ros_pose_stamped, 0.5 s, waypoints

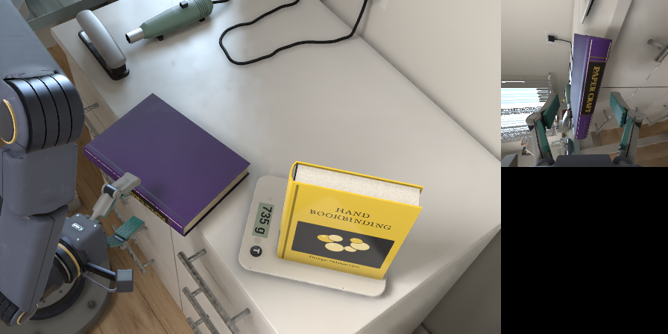R 378 -121 30, 43 87 -23, 4 -27 -96, 80. Camera 594 -551 817, -5 56 -83, 99 16 4
pose: {position: {x: 0.3783, y: -0.1212, z: 0.0305}, orientation: {x: -0.774, y: 0.120, z: -0.188, w: 0.592}}
gripper: {position: 0.0802}

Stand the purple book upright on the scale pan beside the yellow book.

pose: {position: {x: 0.3761, y: -0.1303, z: 0.0149}, orientation: {x: -0.683, y: 0.186, z: -0.190, w: 0.680}}
